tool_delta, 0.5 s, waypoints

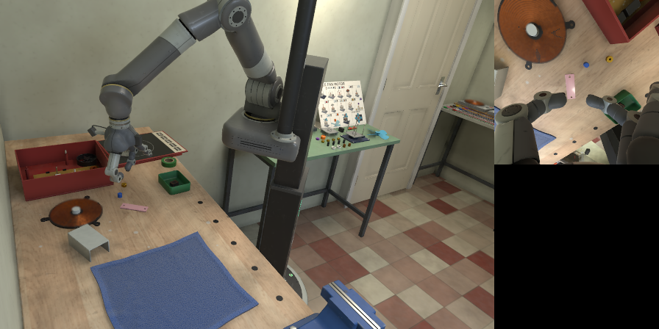R -327 614 1039, 1 100 8, 19 -8 98, 32, tips 0 -29 158, 30 125 157, 0 26 160, -30 124 157. Base. Camera 1615, 5 46 89, 99 -12 0

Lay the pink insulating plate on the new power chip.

R464488576499500489501t500500500m500500500r500500500
